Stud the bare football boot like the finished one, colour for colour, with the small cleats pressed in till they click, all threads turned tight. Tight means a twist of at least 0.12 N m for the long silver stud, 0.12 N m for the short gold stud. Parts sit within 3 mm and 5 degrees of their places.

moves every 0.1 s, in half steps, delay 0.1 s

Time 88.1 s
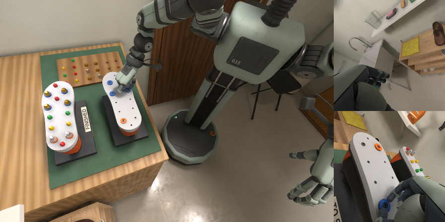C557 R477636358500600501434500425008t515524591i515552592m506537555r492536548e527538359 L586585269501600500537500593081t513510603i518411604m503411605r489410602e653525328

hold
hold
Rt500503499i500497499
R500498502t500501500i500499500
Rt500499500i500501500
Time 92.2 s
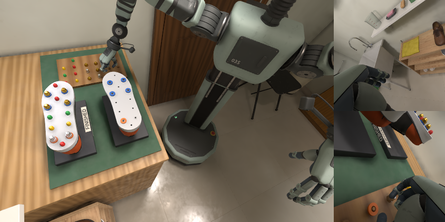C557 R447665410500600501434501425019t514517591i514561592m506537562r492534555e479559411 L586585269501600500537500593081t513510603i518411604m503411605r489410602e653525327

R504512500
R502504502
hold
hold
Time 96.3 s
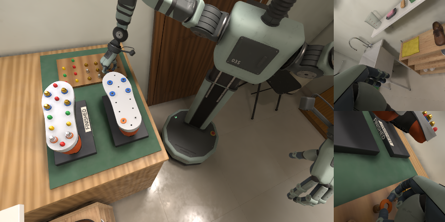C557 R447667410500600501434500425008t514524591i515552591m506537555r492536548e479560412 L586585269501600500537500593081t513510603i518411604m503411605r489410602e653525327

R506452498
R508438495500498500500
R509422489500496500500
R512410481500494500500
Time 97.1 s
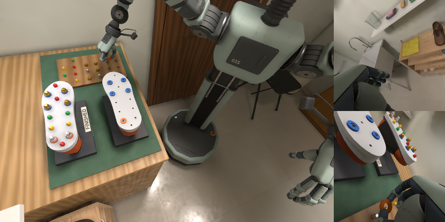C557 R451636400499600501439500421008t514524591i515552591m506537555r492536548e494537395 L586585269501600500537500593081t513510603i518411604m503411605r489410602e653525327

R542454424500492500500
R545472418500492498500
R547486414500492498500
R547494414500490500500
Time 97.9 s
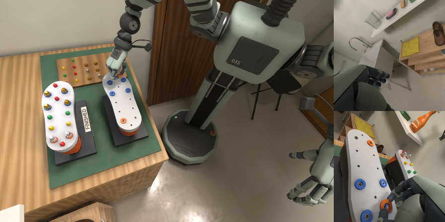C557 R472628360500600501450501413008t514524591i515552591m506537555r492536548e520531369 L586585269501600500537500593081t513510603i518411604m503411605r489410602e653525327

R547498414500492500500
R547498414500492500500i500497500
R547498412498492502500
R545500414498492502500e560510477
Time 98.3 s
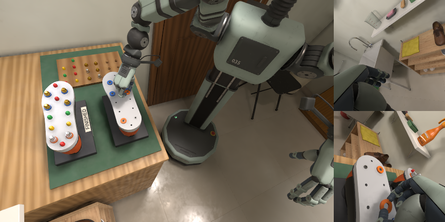C557 R481628343500600501455501411008t514524591i515552592m506537555r492536548e536534359 L586585269501600500537500593081t513510603i518411604m503411605r489410602e653525328

R540508426500492500500e534498495
R529516443500492500500e508494503
R517522466498492500500e486498503
R507524487498494500500e480508498
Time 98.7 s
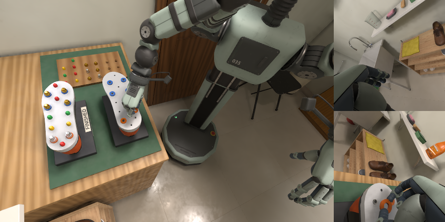C557 R489632327500600500461500408008t514524591i515552592m506537555r492536548e540533359 L586585269501600500537500593081t513510603i518411604m503411605r489410602e653525328

R500522498500496500500e483512493
R500516502
hold
R502502504
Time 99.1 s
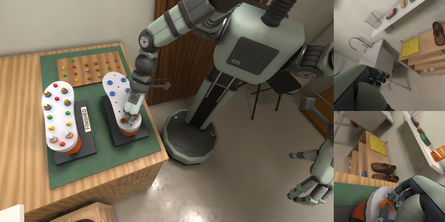C557 R489635326500600501463500407008t514524591i515552592m506537555r492536548e537535358 L586585269501600500537500593081t513510603i518411604m503411605r489410602e653525328

hold
hold
R500498502
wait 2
R500498502
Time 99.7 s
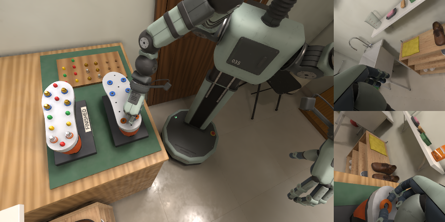C557 R489636326500600501463500407008t514524591i515552592m506537555r492536548e537535358 L586585269501600500537500593081t513510603i518411604m503411605r489410602e653525328

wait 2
R500502504
R500504504
R500506502
R500506502
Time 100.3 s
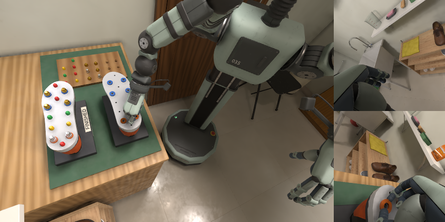C557 R488637327500600501463500407008t514524591i515552592m506537555r492536548e536536358 L586585269501600500537500593081t513510603i518411604m503411605r489410602e653525328

R500504502
R502504502
hold
hold
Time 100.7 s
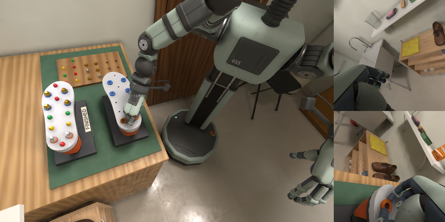C557 R489637327500600500463500407008t514524590i515553593m506537555r492536548e536536357 L586585269501600500537500593081t513510603i518411604m503411605r489410602e653525328

hold
R500500502t500501499i500498499
Rt500500501i500499500
Rt500499500i500501500
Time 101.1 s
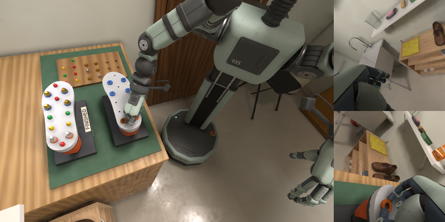C557 R489637326500600501463500407008t514524590i515553593m506537555r492536548e536536357 L586585269501600500537500593081t513510603i518411604m503411605r489410602e653525328

hold
R500500504t500498500i500501500
Rt500498500i500502500
Rt499494500i499506499
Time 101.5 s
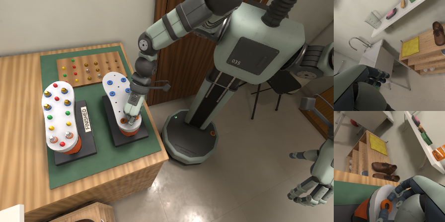C557 R489637327500600501463500407011t514522590i515555593m506537555r492536548e536536358 L586585269501600500537500593081t513510603i518411604m503411605r489410602e653525328

R500498502t499493501i499510499m500500504r500499503
R500494502t500495500m500500505r500498505
R500490502t500499500i500504500m500500505r500498505
R502484502i500499500m499500504r500499504
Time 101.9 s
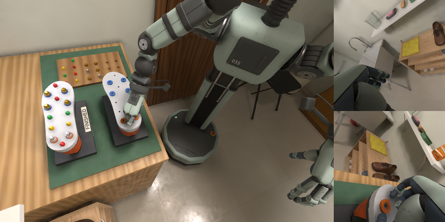C557 R488636327500600501463500407021t514516591i514563592m506537559r492534552e536535358 L586585269501600500537500593081t513510603i518411604m503411605r489410602e653525328

R502476502r500500503
R502468502m500500502
R502466502
R502478504
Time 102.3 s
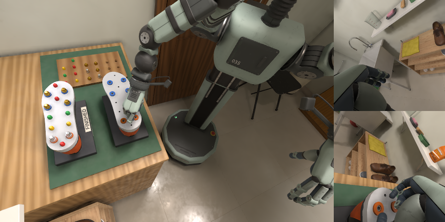C557 R489630326500600500463500407019t514517590i514562592m505537562r492534555e539532361 L586585269501600500537500593081t513510603i518411604m503411605r489410602e653525328

hold
hold
hold
hold
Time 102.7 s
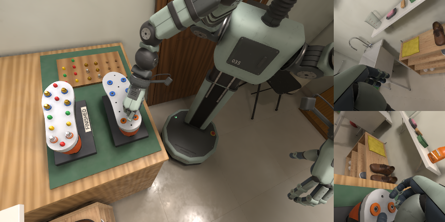C557 R489630327500600501463500407019t514517590i514562592m506537562r492534555e540531361 L586585269501600500537500593081t513510603i518411604m503411605r489410602e653525328

R500498502
Rt500498503i499503504
Rt500491510i498512511
Rt502481513i499521512
Rt501477510i500523507
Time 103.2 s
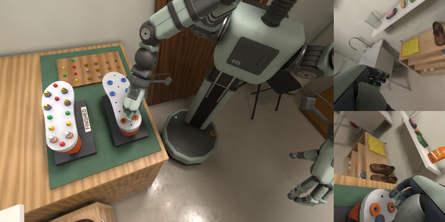C557 R488629327500600501463500407033t514509600i512574602m506537562r492534555e539531361 L586585269501600500537500593081t513510603i518411604m503411605r489410602e653525328

Rt500481504
Rt498490500
Rt498495499
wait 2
R493494515500502500500
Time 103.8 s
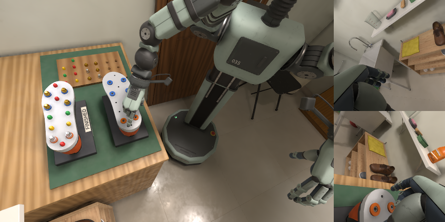C557 R488629327500600501463500407061t513489603i512589604m506537562r492534555e539531361 L586585269501600500537500593081t513510603i518411604m503411605r489410602e653525328

R483490532500506500500
R470492551500512500500
R459496568500518500500t500502501i500494502
R450498578498524500500t500505501i500490501
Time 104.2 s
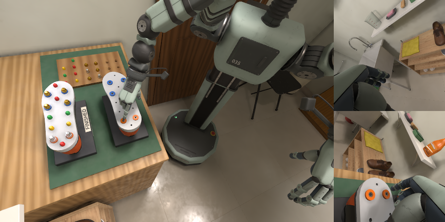C557 R482628337500600501455500411060t513489603i512588604m506537562r492534555e534529365 L586585269501600500537500593081t513510603i518411604m503411605r489410602e653525328

R445500587500530500500t500508501i500488501e457496520
R443500591500532500500t500511501i500488500e457498520
R443500591500532500500t500510501i500490500
R445500591500532500500i500489500
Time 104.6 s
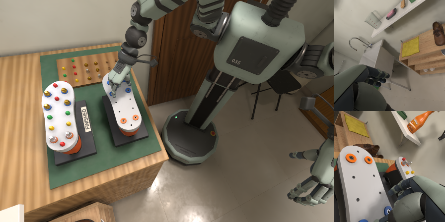C557 R468628359500600500433500426039t513502606i513571605m506537562r492534555e524527371 L586585269501600500537500593081t513510603i518411604m503411605r489410602e653525327

R445500591500532500500t500506499i500489500
R445498589500530500500t500508499i500489500
R443498589502530500500t500509499i500495500
R443502589502532500500t499509500i500496500
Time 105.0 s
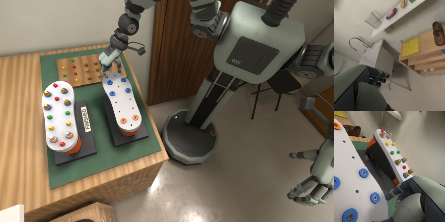C557 R457628376500600500419500441027t513509605i513561605m506537562r492534555e515527379 L586585269501600500537500593081t513510603i518411604m503411605r489410602e653525327

R445510587500532500500t499509500i500498500
R449528583500532502500t499500500
R452546578500532502500t501504499i501493499m500500499r500500499
R456558574500532500500t500502500i500499500m500500501r499500500
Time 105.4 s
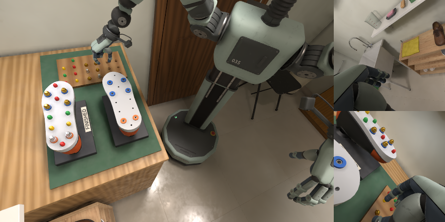C557 R443636396500600500406500466018t512515604i513556605m506537562r492534555e503532386 L586585269501600500537500593081t513510603i518411604m503411605r489410602e653525327

R458564570500532500500t501505500
R456560572500530502500t500500501r500500501
R454554576500530502500t500504499i500496499m500500499r500500499
R454548578502532500500t500502500i500501500m499500500r501500500
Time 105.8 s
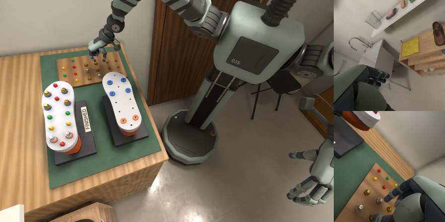C557 R434648411500600500401500486016t513518605i513557605m506537563r491534555e490544392 L585585269501600500537500593081t513510603i518411604m503411605r489410602e653525327

R454544578502532500500
R459540568500528502500r500500501
R468538553500524502500
R483534532500518500500
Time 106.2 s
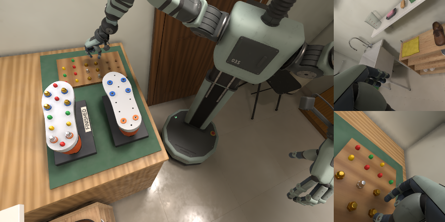C557 R425657425500600501400500508015t513520605i513558605m505537563r492534556e482554399 L586585269501600500537500593081t513510603i518411604m503411605r489410602e653525327

R493530517500510500500
R500522506500504502500
R502514502
hold
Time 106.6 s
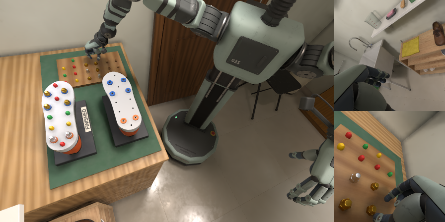C557 R424663427500600501401499512015t513520605i513558605m505537563r492534556e480558401 L586585269501600500537500593081t513510603i518411604m503411605r489410602e653525327

hold
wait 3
R504498500
hold
R504498500
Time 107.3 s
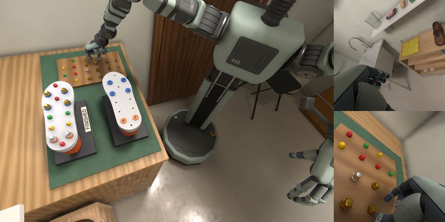C557 R424663427499600501401499512015t513520605i513558605m505537563r492534556e480558401 L586585269501600500537500593081t513510603i518411604m503411605r489410602e653525327

hold
hold
R502504502
R502512502
R502520502
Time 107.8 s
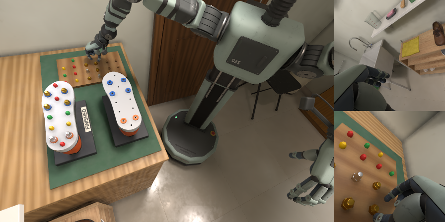C557 R424665427499600501401499512015t513520605i513558605m505537563r492534556e480560402 L586585269501600500537500593081t513510603i518411604m503411605r489410602e653525327

R502522502
R502518500
R502512500
R504508502
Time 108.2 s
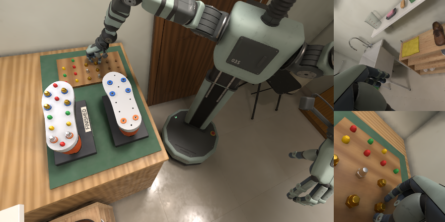C557 R424670427500600501401499512015t513520605i513558605m505537563r492534556e479563403 L586585269501600500537500593081t513510603i518411604m503411605r489410602e653525327

R504504502
hold
hold
Rt500502500i500498500
Rt500506500i500495500
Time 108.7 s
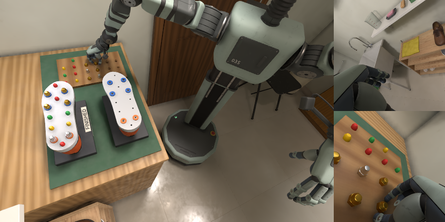C557 R424670427499600501401499512015t513520605i513558605m505537563r492534556e478563403 L586585269501600500537500593081t513510603i518411604m503411605r489410602e653525327

hold
Rt500505500i500494500
Rt499505500i500494500
Rt500504500i501493500
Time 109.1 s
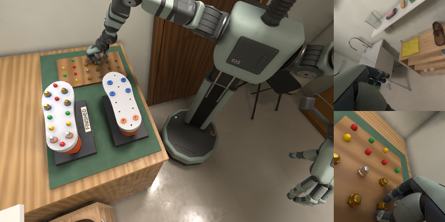C557 R424670427499600501401499512007t513526605i513555606m505537563r492534556e478563403 L586585269501600500537500593081t513510603i518411604m503411605r489410602e653525327

Rt500505500i501492499
Rt500499500i501491499
Rt501505499i501492498m501500499r500500499
Rt501510497i502489497m501500497r500500498
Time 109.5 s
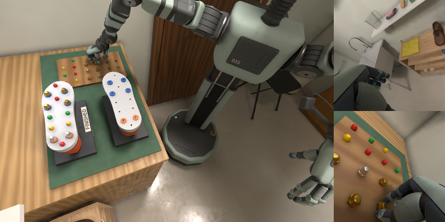C557 R424670427499600501401499512005t512526605i513551606m505537562r492534555e478563403 L586585269501600500537500593081t513510603i518411604m503411605r489410602e653525327

Rt501512496i501490496
Rt501513496i502489496m500500497r500500497
Rt501511497m500500497
Rr500500498
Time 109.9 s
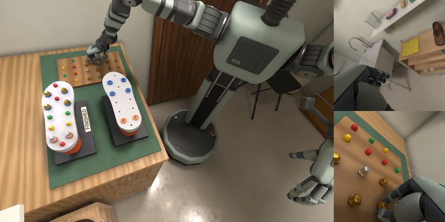C557 R424670427499600501401499512004t513528605i513552606m506537559r492534552e478563403 L586585269501600500537500593081t513510603i518411604m503411605r489410602e653525327

Rm500500497r500500498
hold
R502492500m500500497r500500498
R502482500
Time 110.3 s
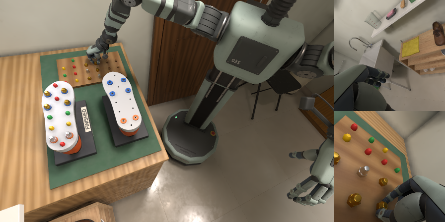C557 R424669427500600501401499512004t513528605i514552606m506537556r492534551e479563403 L586585269501600500537500593081t513510603i518411604m503411605r489410602e653525327

R502470500500496500500m500500498r500501498
R506462500500490500500
R511452487500482500500
R520446470500476500500m500501499r500501498
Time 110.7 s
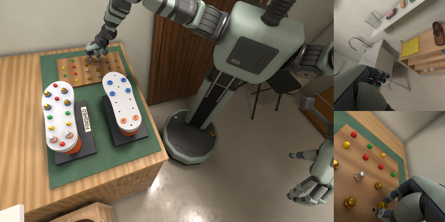C557 R425662426500600501400500505004t513528605i514551606m506537554r492535549e481558401 L586585269501600500537500593081t513510603i518411604m503411605r489410602e653525327

R530442449500470500500
R538442431500468500500
R544442424500466500500
R544442424500466500500
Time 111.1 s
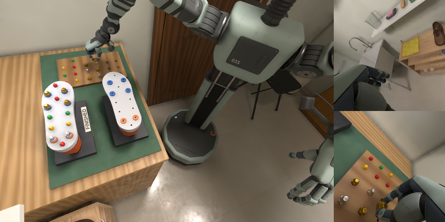C557 R432649411499600501402500481004t513528605i514551606m506538553r491536547e488547393 L586585269501600500537500593081t513510603i518411604m503411605r489410602e653525327

R540438430498466500500
R539430435498466500500
R537426439500466498500
R537426439500466498500
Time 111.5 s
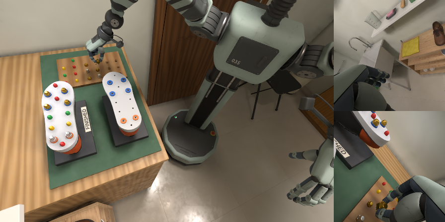C557 R440635396500600501410500456004t513528605i514551606m506538553r491536547e498536387 L586585269501600500537500593081t513510603i518411604m503411605r489410602e653525327

R540438430500466500500
R544454422498466500500
R547474414498466500500e539490465
R549490412500466500500
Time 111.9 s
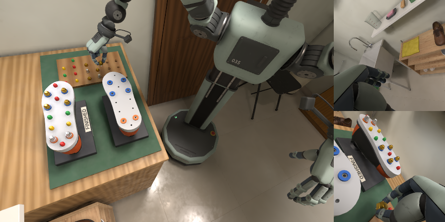C557 R451625376499600500427500432004t513528605i514551606m506538553r491536547e509530382 L586585269501600500537500593081t513510603i518411604m503411605r489410602e653525327

R549498412500466500500t502511497r500501500
R549500414500466500500
R544500424500466500500
R537500437500466500500
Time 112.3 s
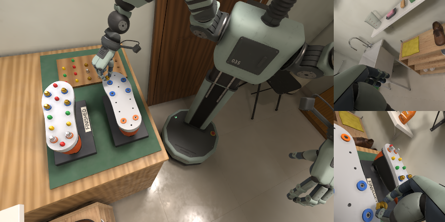C557 R460625358499600501447500415004t513528605i514551606m506538553r491536547e516530374 L586585269501600500537500593081t513510603i518411604m503411605r489410602e653525327

R526504454498470500500
R518508470498476500500
R509512487500482500500
R504512498500490498500
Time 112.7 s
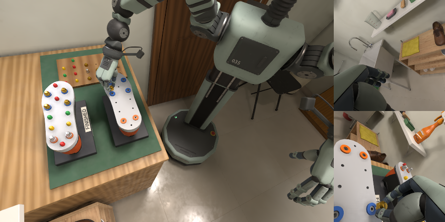C557 R463627352499600501461500408004t513528605i514551606m506538553r491537547e515531373 L586585269501600500537500593081t513510603i518411604m503411605r489410602e653525328

R502506502500496498500
hold
hold
R502502502
